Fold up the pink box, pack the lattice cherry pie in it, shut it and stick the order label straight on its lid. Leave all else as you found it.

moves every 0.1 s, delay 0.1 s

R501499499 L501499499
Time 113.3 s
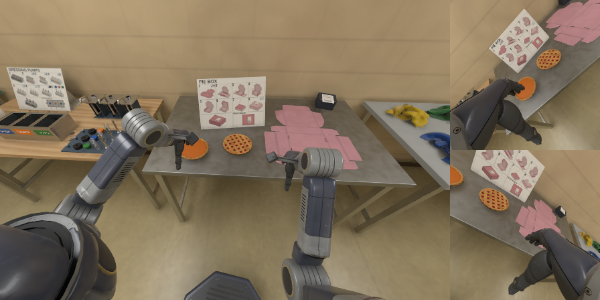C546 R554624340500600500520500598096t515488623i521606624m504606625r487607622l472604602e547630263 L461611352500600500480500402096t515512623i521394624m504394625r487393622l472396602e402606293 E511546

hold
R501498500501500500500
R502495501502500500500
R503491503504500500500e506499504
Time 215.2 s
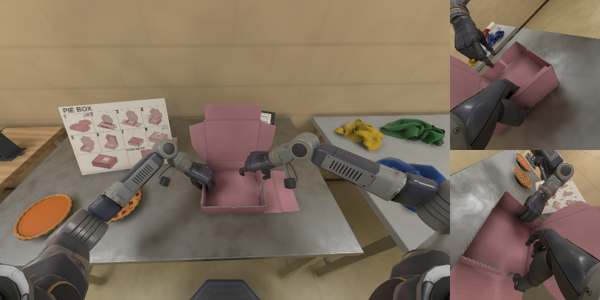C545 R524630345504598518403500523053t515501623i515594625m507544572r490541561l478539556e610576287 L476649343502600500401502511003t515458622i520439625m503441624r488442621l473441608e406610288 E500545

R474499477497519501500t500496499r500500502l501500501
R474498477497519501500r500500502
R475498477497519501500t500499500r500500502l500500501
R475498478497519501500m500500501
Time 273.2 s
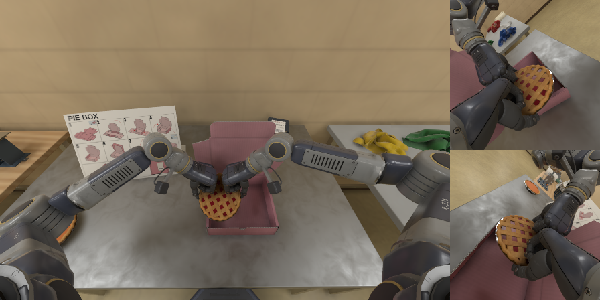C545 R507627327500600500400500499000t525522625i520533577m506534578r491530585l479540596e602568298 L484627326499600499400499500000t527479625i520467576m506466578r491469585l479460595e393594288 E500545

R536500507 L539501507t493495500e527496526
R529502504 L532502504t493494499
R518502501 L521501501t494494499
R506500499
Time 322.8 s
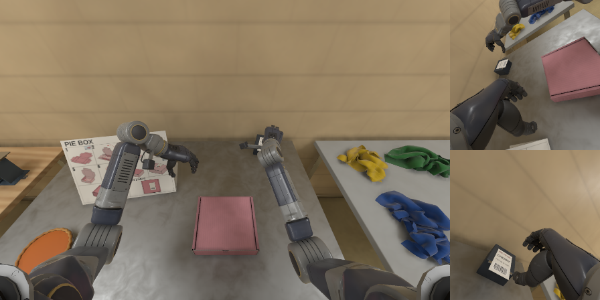C545 R548629398516583554524444579060t515509624i521584625m504584625r488585622l473587609e554629278 L457628349495600498406495466061t515491624i521416626m504415625r488415621l473413609e416618284 E500545

R500512499e500513501 L500513499e500513501
R500519499e500519501 L501520499e500519501
R500523499e500521500 L501523499e501521500
R501524499e500520500 L500523499e501521499
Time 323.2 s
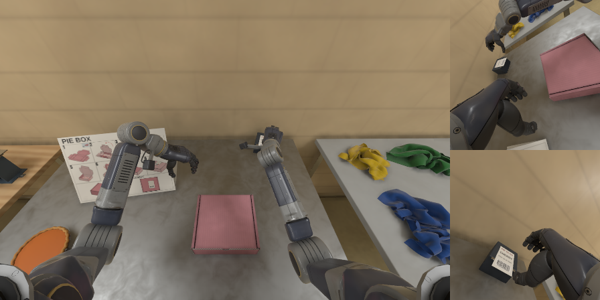C545 R548630398516583554524444579060t515509624i521584625m504584625r488585622l473587609e554630278 L457629350495600498406495466061t515491624i521416626m504415625r488415621l473413609e416620284 E500545

R501521499e500520500 L500520499e500520500
R501514499e500519503 L500514498e499518503
R500505499e500511503 L501506498e499510504
hold
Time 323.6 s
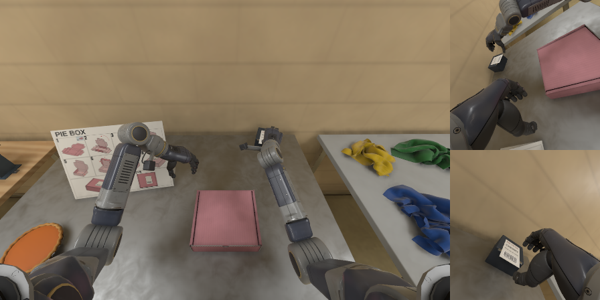C545 R548630398516583554524444579060t515509624i521584625m504584625r488585622l473587609e554629277 L457629349495600498406495466061t515491624i521416626m504415625r488415621l473413609e416618284 E500545

L500499499
L500500499
hold
R500501500501500500500t500505500i500496500m500496500r500496500l500497500
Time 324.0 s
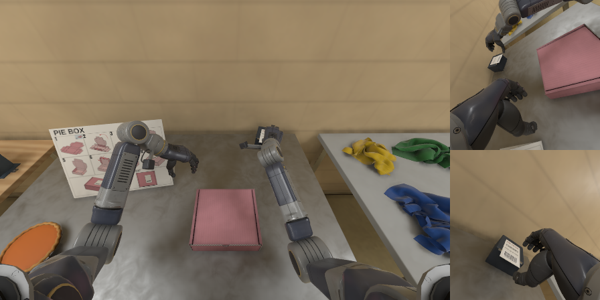C545 R548629398516583554524444579060t515509624i521584625m504584625r488585622l473587609e554629278 L457628349495600498406495466061t515491624i521416626m504415625r488415621l473413609e416618284 E500545

R501509502505500499500i500495500m500495500r500495500l500496500
R503517505509500497500t500505500i500495500m500495500r500495500l500496500
R503520506511499496500t500504500i500495500m500495500r500495500l500496500
R502521506511498497500t500504500i500495500m500495500r500495500l500496500
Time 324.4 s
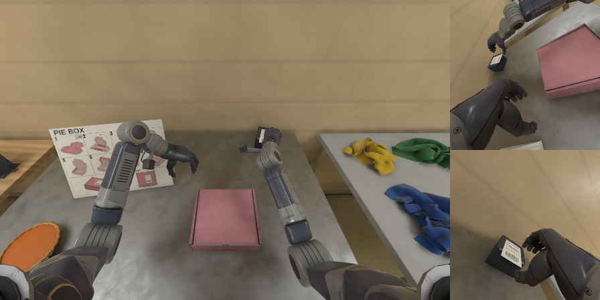C545 R548633399518578559523438575051t515513624i521580625m504580625r488581622l473583609e554630275 L457628350495600498406495466061t515491624i521416626m504415625r488415621l473413609e416618284 E500545

R502521506511498497500t500504500i500495500m500495500r500495500
R503521506511497497500t500504500i500495500m500495500r500495500l499497500
R503515508509498498500t500504500i500495500m500495500r500494500l499497500
R503508509508499499500t500504500i500495500m500495500r500494500l500496500
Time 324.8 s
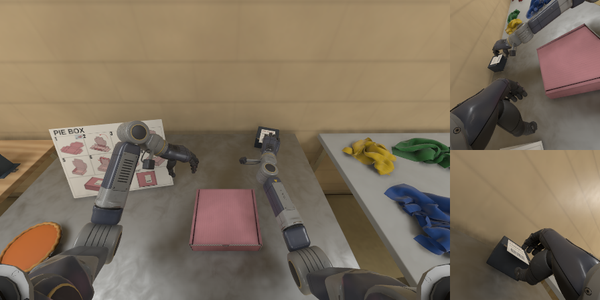C545 R549642403520567572517425564040t515518624i521574625m504573625r488574622l473579609e554631272 L457628350495600498406495466061t515491624i521416626m504415625r488415621l473413609e416618284 E500545

R504502510507500499500t500504500i500495500m500495500r500494500l500496500
R504502511507500498500t500504500i500495500m500495500r500494500l500496500
R503500512507500498500t500504500i500495500m500495500r500494500l500496500
R504499510506500499500t500504500i500495500m500495500r500494500l500495500
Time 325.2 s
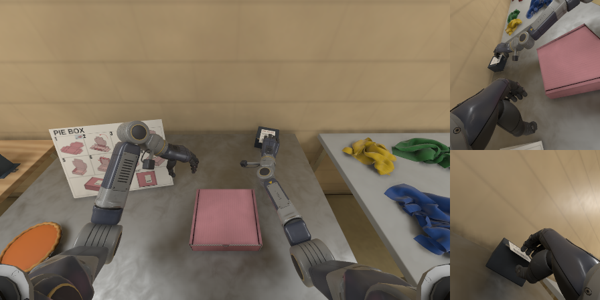C545 R551645408521558579514418556029t515523624i521567625m504567625r488567622l472574609e556629277 L457628350495600498406495466061t515491624i521416626m504415625r488415621l473413609e416618284 E500545

R503498506t500504500i500495500m500495500r500494500l500495500
R501499501501500500500t500504500i500495500m500495500r500494500l500495500
R500499499501500500500t499504500i500495500m500495500r500494500l500495500
Rt499504500i500494500m500495500r500494500l500494500
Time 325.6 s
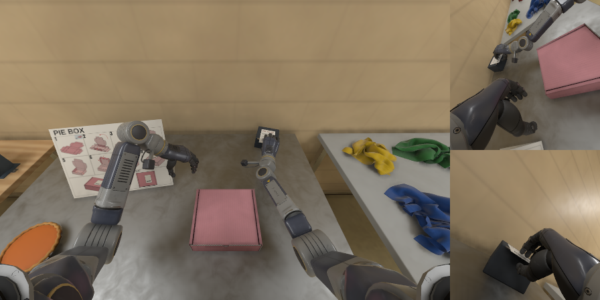C545 R552644412521553582513415551017t516528624i521560626m504560626r488558622l472567610e558627281 L457628349495600498406495466061t515491624i521416626m504415625r488415621l473413609e416618284 E500545

Rt500504500i500494500m500495500r500494500l500494500
R500497499t500505500i500494500m500494500l500494500
R501490501t500505500i500499499m500499499r500499499l500494500
R502482503t500505500l500494500
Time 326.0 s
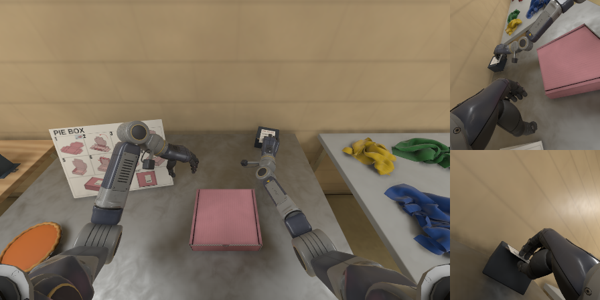C545 R552644412521553582513415551006t515533624i521554626m504554626r488552622l472560610e558627281 L457628350495600498406495466061t515491624i521416626m504415625r488415621l473413609e416618284 E500545

R502476504501500500500t500505500i500502500l500494500
R501476504503500499500t500505500
R501477504504500499500t500505500i500501500
R502477504504500499500i500499500
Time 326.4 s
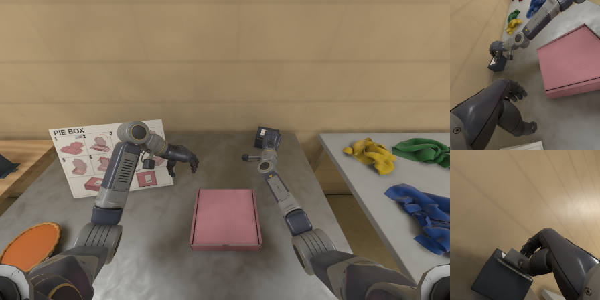C545 R552635414522551583513414550002t515538625i521555626m504555625r488553621l472553610e558626282 L457628349495600498406495466061t515491624i521416626m504415625r488415621l473413609e416618284 E500545

R502477502504500499500t501508497i500495498m500498499
R501476500505500499500t502515494i499491497m500496499r500499499l500499500
R501476499505500499500t502519491i499488496m500494498r500498499
R500477499504500499500i499489496e497499502
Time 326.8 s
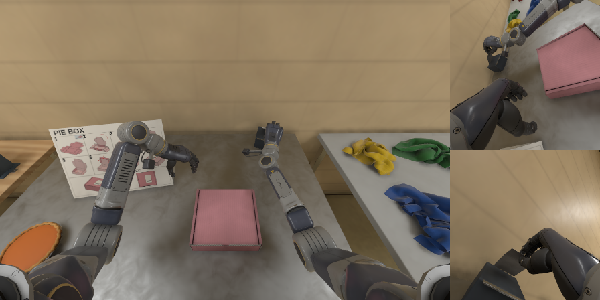C545 R553625415522545586511411544000t515542624i521554625m504555625r488552621l472553610e558625283 L457628349495600498406495466061t515491624i521416626m504415625r488415621l473413609e416618284 E500545

R500487499l500499500
hold
R500499499t502517493
hold
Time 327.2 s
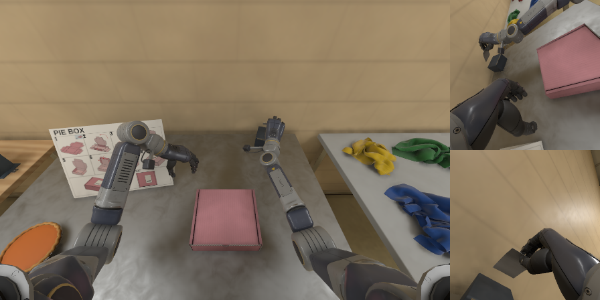C545 R553619416523542588511409541000t515543623i521553625m504554625r488551620l472551610e558625283 L457628350495600498406495466061t515491624i521416626m504415625r488415621l473413609e416618284 E500545

B499500500
B491500500
B476500501
B461499501
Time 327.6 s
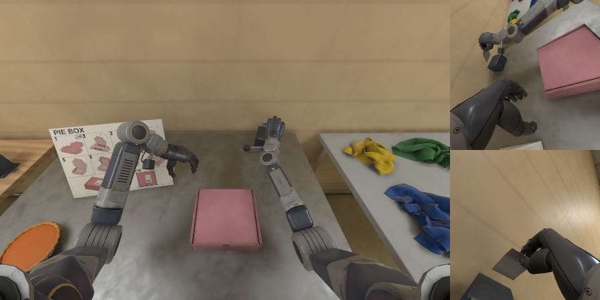C545 R553619415523543588511410541000t515543623i521553625m504554625r488551620l473551610e557625282 L457628349495600498406495466061t515491624i521416626m504415625r488415621l473413609e416618283 E500545

B452499501
B450499501
Ri499489495m501494497 B456499501
B468500501
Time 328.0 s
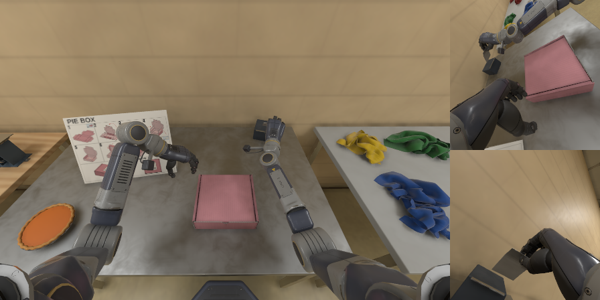C545 R553618415523542588511409541000t515543623i521553625m504554625r488551620l473551610e557626284 L457628349495600499406495466061t515491624i521416626m504415625r488415621l473413609e416618285 E500545

B484500500
hold
hold
hold
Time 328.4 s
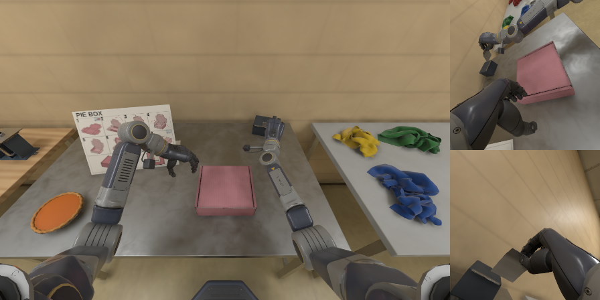C545 R553619416523542588511409541000t515543623i520553625m504554625r488551620l473551610e558625285 L457628350495600498406495466061t515491624i521416626m504415625r488415621l473413609e416618285 E500545

hold
hold
hold
hold
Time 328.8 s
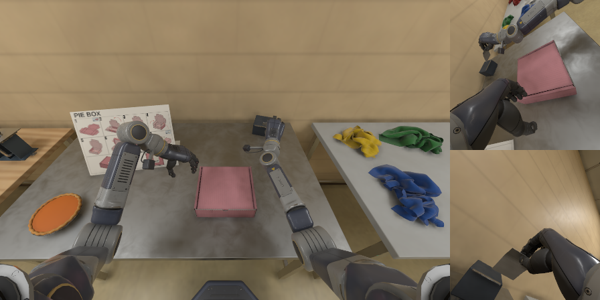C545 R553619415523542588511409541000t515543623i520553625m504554625r488551620l473551610e557625283 L457628349495600498406495466061t515491624i521416626m504415625r488415621l473413609e416618284 E500545

hold
hold
R487500481500498500500
R475500464500497501500
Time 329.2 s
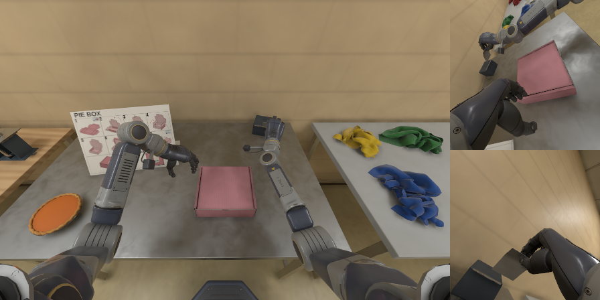C545 R553619416523542588511409541000t515543623i520553625m504554625r488551620l473551610e558625283 L457628349495600498406495466061t515491624i521416626m504415625r488415621l473413609e416618284 E500545

R470500458500497501500
R471500459501496501500
R471502460501496501500t502516494
R471502460500496501500
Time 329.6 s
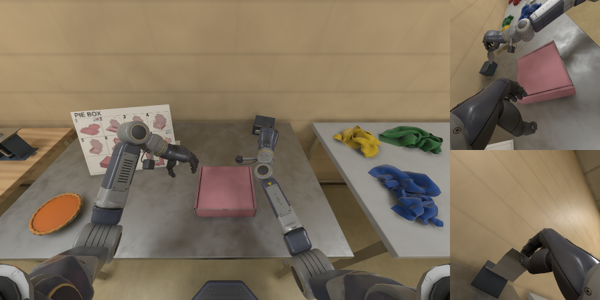C545 R541620399517543589510409541000t515543623i520553625m504554625r488551620l473551610e554633269 L457628350495600498406495466061t515491624i521416626m504415625r488415621l473413609e416618285 E500545

R470501460500496500500
R470501459500496500500
R471501459500497501500
R471502460501497501500
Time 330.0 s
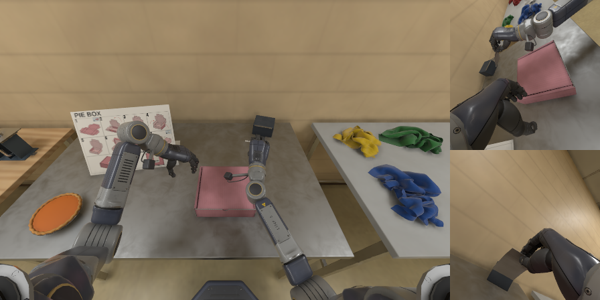C545 R527621381512543590507410542000t515543624i520553625m504554625r488551620l473551610e552636254 L457628350495600498406495466061t515491624i521416626m504415625r488415621l473413609e416618284 E500545

R470502461501496501500
R471502460500496501500
R471501460500496501500
R471502460500496501500
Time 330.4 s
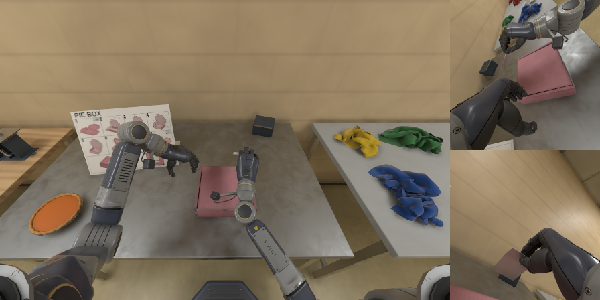C545 R514622364506543590507410542000t515543624i520553625m504554625r488551620l473551610e553637242 L457628350495600498406495466061t515491624i521416626m504415625r488415621l473413609e416618285 E500545

R472504460500496501500
R474509461501496501500
R481522467501497503500
R489533474502499504500
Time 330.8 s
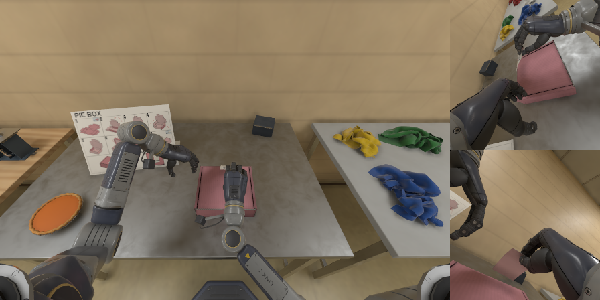C545 R501624346500542591506409542000t515543624i520553625m504554625r488551620l473551610e555636233 L457628350495600498406495466061t515491624i521416626m504415625r488415621l473413609e416618285 E500545

R496529482503500503500
R500520487504500502500
R501516489504500501500
R501515490504500500500
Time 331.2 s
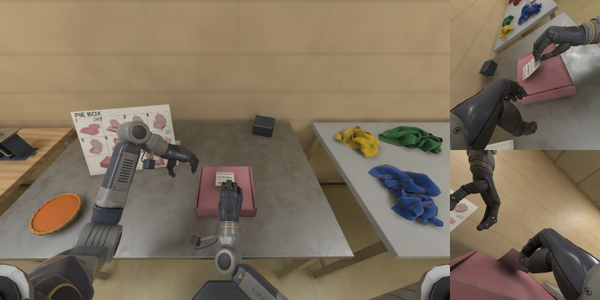C545 R497636338497538593510408538000t515543624i520553625m504554625r488551620l473551610e557635229 L457628350495600498406495466061t515491624i521416626m504415625r488415621l473413609e416618285 E500545

R500509494503500500500
hold
hold
Rt501515493m500493496
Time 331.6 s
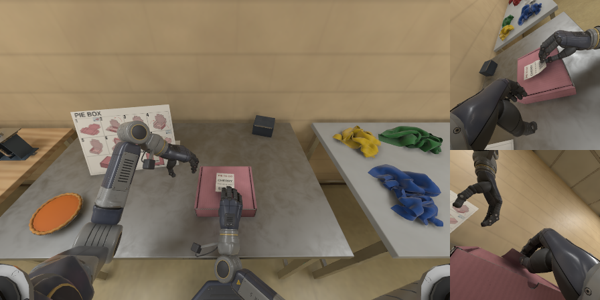C545 R497640335497534594510406534000t515543624i520553625m504554625r488551620l473551610e557635229 L457628350495600498406495466061t515491624i521416626m504415625r488415621l473413609e416618285 E500545

R501499499
hold
hold
R502499500
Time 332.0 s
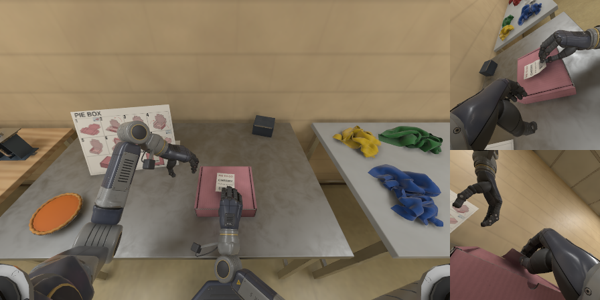C545 R497640335497534594510407534000t514543623i520553625m504553624r488551620l473551610e557635229 L457628350495600498406495466061t515491624i521416626m504415625r488415621l473413609e416618285 E500545

hold
hold
hold
R502499499500498500500 L518504499
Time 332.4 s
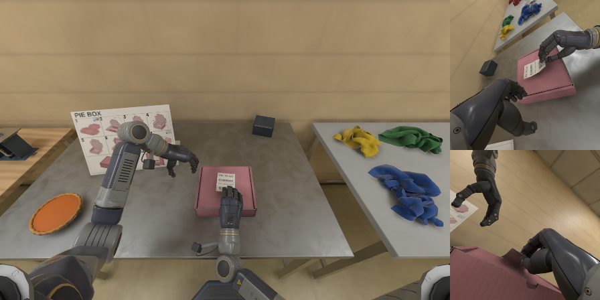C545 R498639335497534594510407534000t514543623i520553625m504553624r488551620l473551610e557635229 L457628350495600498406495466061t515491624i521416626m504415625r488415621l473413609e416618285 E500545

R505499499500496500500 L535508499
L541510499
R502500498 L541510499
L540510499
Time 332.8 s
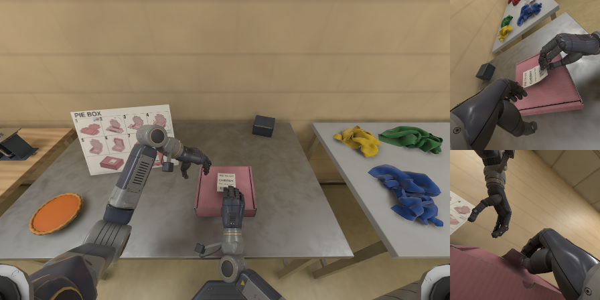C545 R499639335494534594508407535000t514543623i520553625m504553624r488551620l473551610e557634226 L471632350495600498406494466061t515491624i521416626m504415625r488415621l473413609e420619286 E500545

L538511500
L533516500
L527520499
L515516498
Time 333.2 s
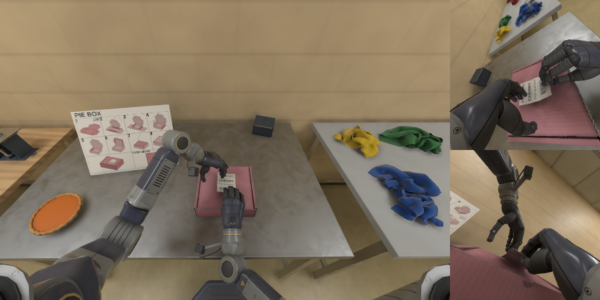C545 R499640335494534594508407535000t514543623i520553625m504553624r488551620l473551610e557634226 L487638350495600498406494466061t515491624i521416626m504415625r488415621l473413609e427620288 E500545

L504510499
R500497500 L500508500
R500495500 L500508499500501500500
R500496500 Lm499499501
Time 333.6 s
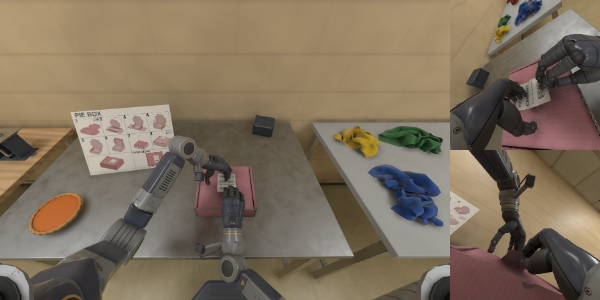C545 R499639336494534594508407535000t514543623i520553625m504554624r488551620l473551610e558634227 L490643351496600499406495466060t515491624i521416626m505416625r488415621l473413609e429622287 E500545

hold
L499506499i501499500
hold
Rt501512496i501492497m501495498 Li501498500m499498501
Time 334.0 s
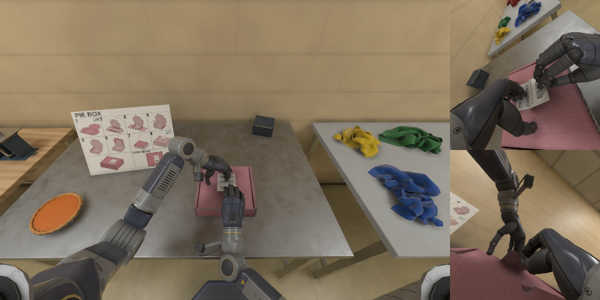C545 R499638336494534594508407535000t514543623i520552625m504554624r488551620l473551610e557634227 L490643351497600499406497467059t515491624i521417625m504417625r488415621l473413609e429622287 E500545

Rt500504499i500497499m500498499
Rt500499500i499501500m500501500r500501500l500501500 L499506498m499497501
Rt500498500i499502500m500502500r500503500l500503500
Rt500497500i500504500m500503500r500504500l500504500 Li501498500
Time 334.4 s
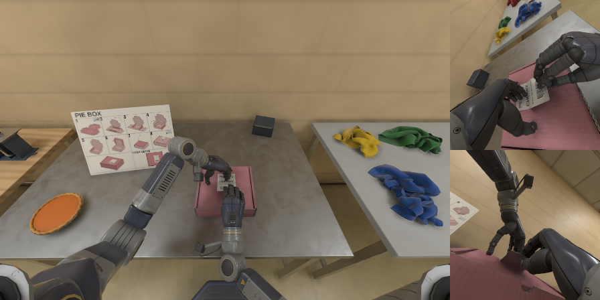C545 R499638336494534594508407535000t514541624i520553625m504555625r488551620l473552610e557634227 L490643351497600499406497467060t515491624i521416625m504416625r488415621l473413609e429622287 E500545

Rt500496500i500505500m500505500r500505500l500505500 Li501498500
Rt501492500i500506500m500505500r500508501l500508500
Rt502491500i501505500r500507501l500507500 Li501497500m499497502
Rt502492501i501503501m500502501r500505501l500507500
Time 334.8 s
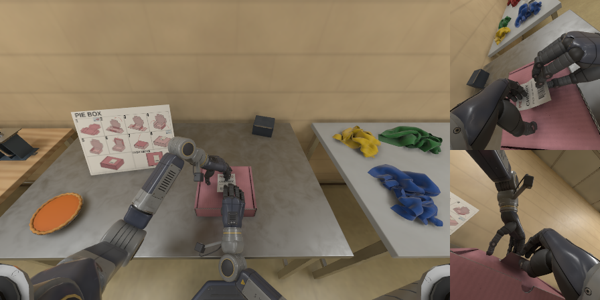C545 R499638336494534594508407535010t513535624i520559625m504560624r488559621l473559610e557634227 L490643351497600499406497466060t515491624i521416625m504416625r488415621l473413609e429622287 E500545

Rt503495501i501502501
R500500498t503497500
R500499490m500501500 Lm500496502
R501497480t502500500 Li500499500
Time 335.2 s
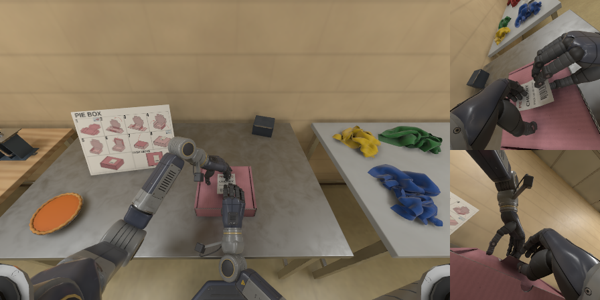C545 R499638334494534594508407535019t516528624i521562626m504562625r488562621l473565610e558634226 L490643351497600499406497467061t515491624i522414625m504417625r488415621l473413609e429622287 E500545

R508493471499499499500t500503500 Lm500495502
R516489468497498497500t499503500
R527486473495496496500t499503500 Li500501501m499495502
R536485480494495495500e521472457
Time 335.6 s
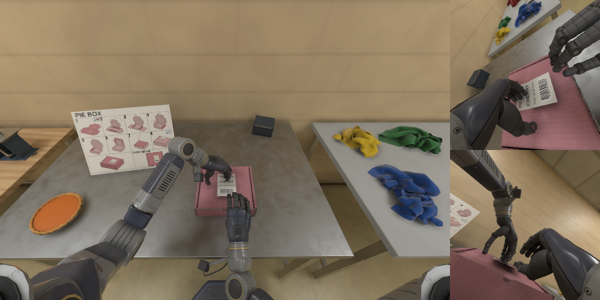C545 R506634322492539592503408539016t516531624i521562626m504562625r488562621l473565610e565627210 L490643351497600500406497466061t515491624i521414625m504416625r488415621l473413609e429622287 E500545

R539485484494494495500e524468461 L499506499i500502500m500495502
R537486485494494495500e525468469 Lm500494502
R522491491
R507497497499500499500 Li500501500
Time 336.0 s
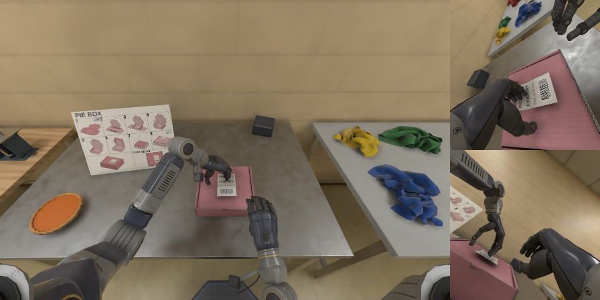C545 R520629316488547587494412546016t515532624i521562626m504562625r488562621l473565610e574615197 L490643351497600500406497466060t515491624i521415625m504416625r488415621l473413609e428622287 E500545

hold
hold
Lm500493502
hold
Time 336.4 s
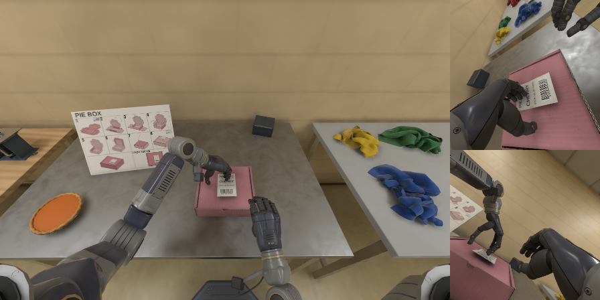C545 R520629315488547587494412547015t515532624i521562626m504562625r488562621l473565610e574614197 L490643351497600500406497466060t515491624i521415625m504416625r488415621l473413609e429622287 E500545

R499500501
R499501501 Li499500500
hold
hold
